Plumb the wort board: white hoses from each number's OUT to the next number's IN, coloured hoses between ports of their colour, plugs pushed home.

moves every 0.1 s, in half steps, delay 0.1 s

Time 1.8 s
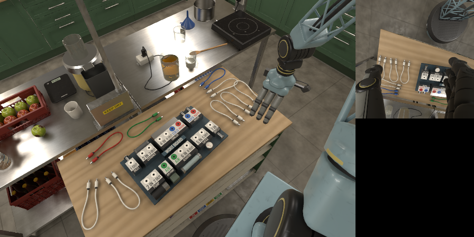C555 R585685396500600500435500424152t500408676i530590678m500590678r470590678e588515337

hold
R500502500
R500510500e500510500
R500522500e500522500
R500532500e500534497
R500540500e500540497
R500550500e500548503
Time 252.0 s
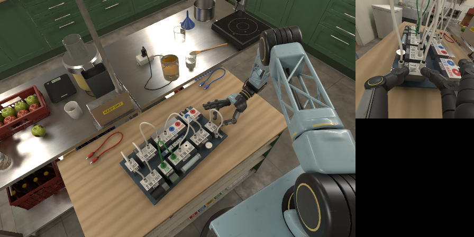C555 R543750414426543448438487577028t500473675i530612667m500525678r470613666e576615403

R553502437525514464500i500512491r500510491e490380487
R555500434529514459500i500507494r500507494
R559502427532512456500
R561502424531508453500i500501498r500503498
R556504427533502452500i500505496
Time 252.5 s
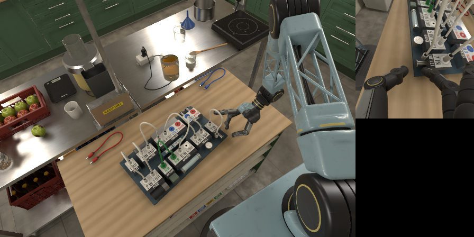C555 R556752399440574470443487581030t500472676i530620661m500526678r470624658e574591400

R551502433533496452500i500505496e485416472
R538502448526488459500e492438478
R527502465521484468500i500503497e496458483
R515504479519480474500e499472489
R511502481516478477500e482480490
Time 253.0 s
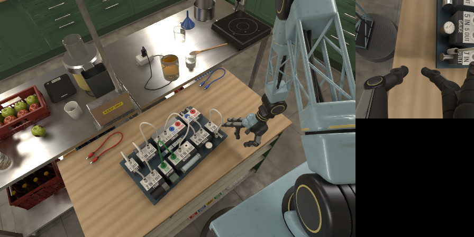C555 R568753386472595489433489573030t500472676i530624657m500526678r470625657e573571393

R507500482515474482500e438492493
R504502485516470484500e404502493
R501502493514466486500e386508490
R501502496516460487500
R500500497517456489500e389516483
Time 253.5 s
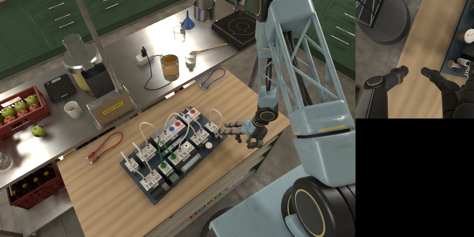C555 R570753383487599497414490550030t500472676i530625657m500526678r470625657e551572391

R498502496517450489500
R498500499516448490500
R496500499516444493500
R494500500518444494500
R490500502518444497500
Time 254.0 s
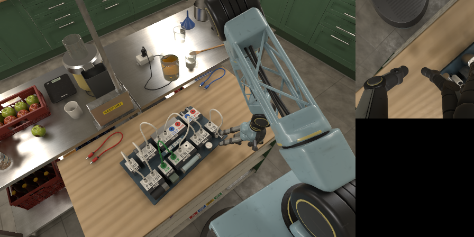C555 R569753383493599508400493504030t500472676i530625657m500526678r470625657e523580385

R488500505520444498500
R481498507522444502500
R475496511522444505500
R468492513522446508500
R463492516524446509500
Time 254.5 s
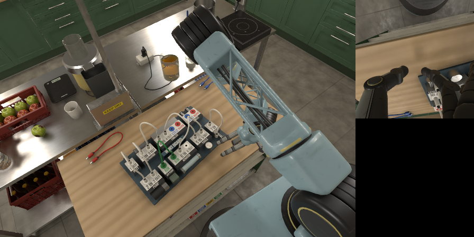C555 R564752385485597519409494459030t500472676i530625657m500526678r470625657e508589380

R455490522524448515500
R450490526524448518500
R446490527523450522500
R444490529521452525500
R448492527516460524500
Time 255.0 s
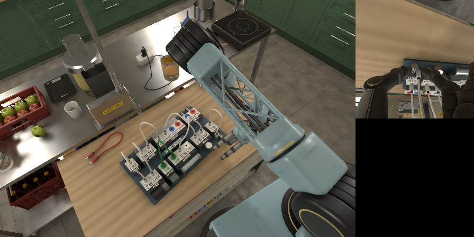C555 R550749392459587526441496419030t500472676i530625657m500526678r470625657e504599380

R454494524512466520500
R463500519508478515500e506520508
R472506515505488509500
R482508509
R492504504500498503500
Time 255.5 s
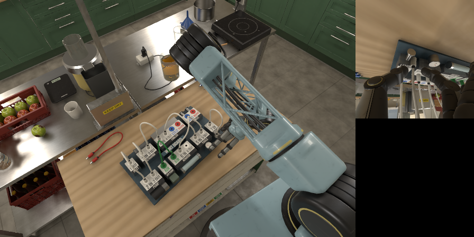C555 R540749397445581522457496410030t500472676i530625657m500526678r470625657e505603381

hold
hold
R495506506503500500500t500503500m500498500
R488512511506498502500t500505500m500495500
R484514510
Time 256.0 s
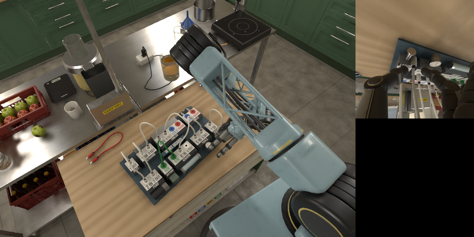C555 R539750397445580523458497409029t500473676i530625657m500525678r470625657e505603381

R485512508t500505500m500495500
R491508505t500505500m500495500
Rt500505500m500495500
Rt500505500m500495500
Rt500505500m500495500
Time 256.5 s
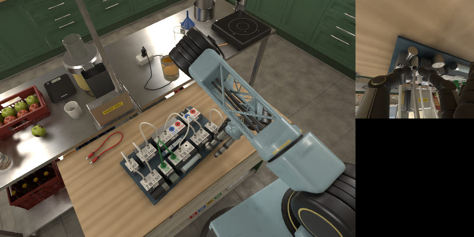C555 R537752399444579524459498409013t500481676i530625657m500517678r470625657e505605381

Rt500505500m500495500
Rt500505500m500495500
Rt500505500m500495500
Rt500505500m500499500
Rt500506500
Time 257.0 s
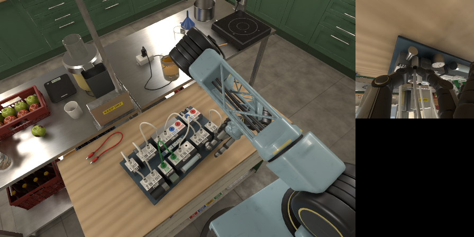C555 R537752399444579524459498409005t500485677i530625657m500514679r470625657e505605381

R500498500t500513494i500497503m500480491r500498502
R500490500t500517491i500493506m500472486r500494505
R500478500t500513493m500477490r500493506
R500458500t500509496i500493505m500483494r500494505
R500446497t500506498i500495504m500489497r500496503
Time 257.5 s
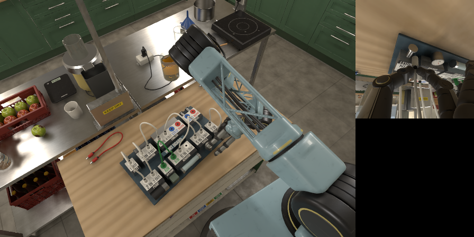C555 R537747399444579524459498409004t500486676i530618663m500514679r470618662e504601380

R497450495502504501500r500499501
R492464485503508503500i500499501
R477482465503508503500
R459494443i500501499r500502498
R436498423500506497500i500502498e443488450
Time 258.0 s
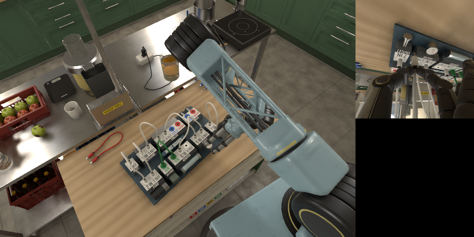C555 R534739394444578528454499411004t500486677i530615665m500513679r470618663e503593377

R419494416500508494500r500503498e421472426
R407488422498510493500
R404484437498508496500
R409488465498506496500
R418492492498504499500r500499500
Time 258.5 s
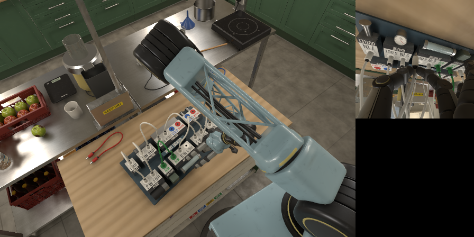C555 R512737377449580531448500414004t500486677i530617663m500513679r470620661e486585360

R426498516498502499500
R439504530m500489496r500498501
R452504533r500499501
R466504521
R481502510
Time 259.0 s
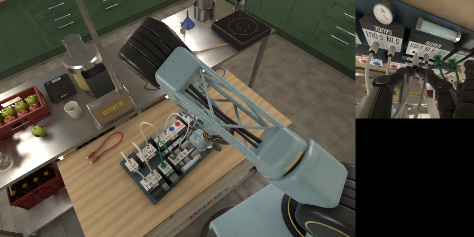C555 R495738382450581531447500415004t500486677i530617663m500513679r470618662e481577349

hold
hold
R502498501
R502500501
R503502503
R505506504
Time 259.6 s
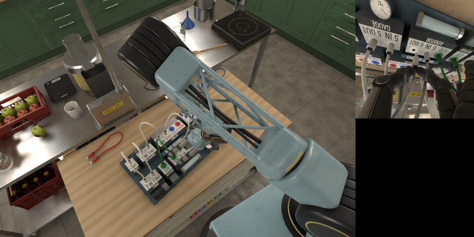C555 R494738382450581531447500415004t500486677i530617663m500513679r470618663e480577349

R508508506
R508510506
R505510507
R502508507
R498508506
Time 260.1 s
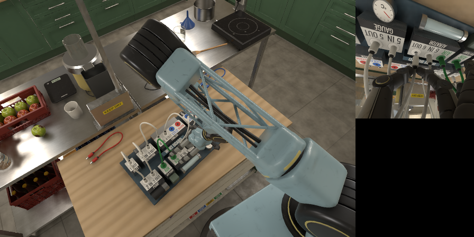C555 R496740384450581531447500415004t500486677i530617663m500513679r470618663e481579351

R495508503
R493508502
R495506503
R493508505
R496508502503502500500
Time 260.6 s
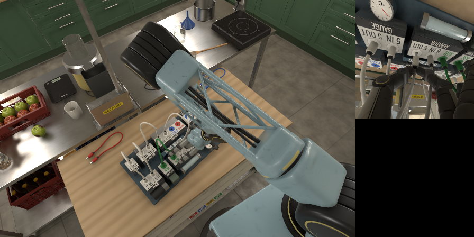C555 R495742385450581531447500415004t500486677i530617663m500513679r470618663e480581351

R500506497504500498500t500508497
R504506493504500498500i500500501m500487495r500499501
R504508493503500497500t500509496i500499501m500486494r500498501
R504510495503500497500t500510496i500498502m500485494r500497502
R501514496t500511495i500501499m500484493
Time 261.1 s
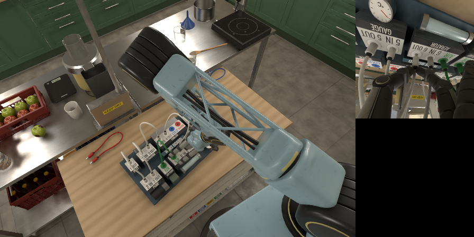C555 R495743384451581533447503415004t500486677i530615665m500513679r470616664e478583350

R501514498i500504497m500483492r500498501
Rt500512495m500482492r500498501
Rt500513495i500503498m500480492r500498501
Rt500513494m500479491r500499501
Rt500514494m500478490r500499501
Rt500515494i500499500m500477490r500498502
